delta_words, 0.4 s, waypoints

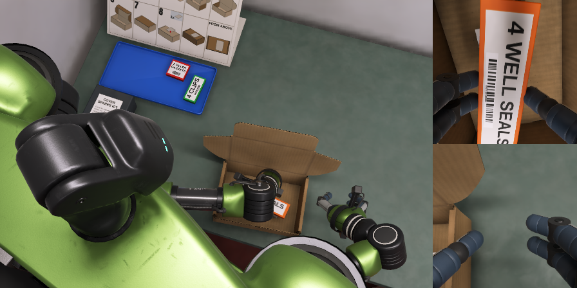R 318 1216 310, 11 79 61, 98 1 -19, 40, tips 0 -29 145, 12 28 147, -12 28 147. L 126 1286 328, 1 100 0, 44 0 90, 37, tips 0 25 144, 12 -29 146, -12 -29 146. Base. Camera 2218, 0 94 35, 100 0 0

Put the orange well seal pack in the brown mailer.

R left 1 cw 1 close 1t500500500i500500500m500500500 L left 1 down 43 close 14t500489497i500509498m500510498 B500500500
